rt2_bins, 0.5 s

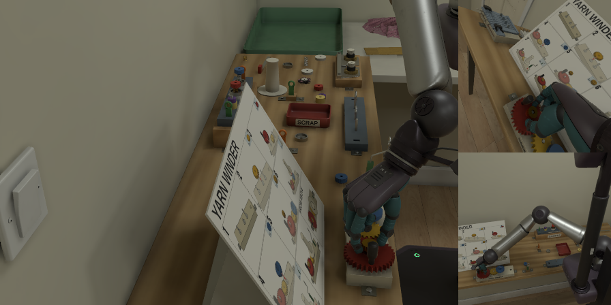R 319 624 55, 0 0 -100, 85 53 0, 17, tips 15 24 124, 15 68 126, 7 44 75, -10 40 66, -21 39 60. Base. Camera 407 1445 673, 15 -86 -48, -99 -15 -3

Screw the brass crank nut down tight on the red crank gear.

0 128 128 128 128 128 128 255 130 144 123 131 108 122 128 128 126 128 129 126 129 128 126 128 128 128
